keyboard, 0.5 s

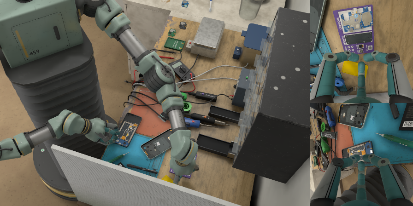R -148 1199 686, 63 74 22, -70 67 -24, 8, tips 0 -12 146, 10 6 147, -11 6 147. L 123 1224 531, 5 99 10, 100 -5 6, 13, tips 0 14 133, 13 -7 133, -13 -7 132. Base. Camera 1259, 1 82 58, 100 -1 0

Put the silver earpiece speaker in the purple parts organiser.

R> a3 r8 s1 z4 thumb 0 -4 1 index 3 2 0 middle -3 2 0 L> a2 r11 w2 k2 l1 z3 thumb 0 3 0 index 3 -1 0 middle -3 -2 0
